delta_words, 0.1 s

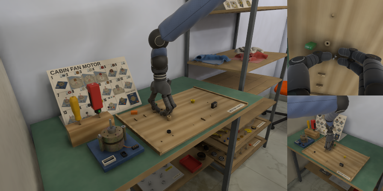R 60 432 787, 0 100 -1, 70 -1 -72, 15, tips 0 -20 159, 15 18 160, -15 17 160. Base. Camera 445, -3 39 92, 100 7 0

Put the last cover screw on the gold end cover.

R right 2 cw 6 open 1t500499500i500500500m500500500 B500500500
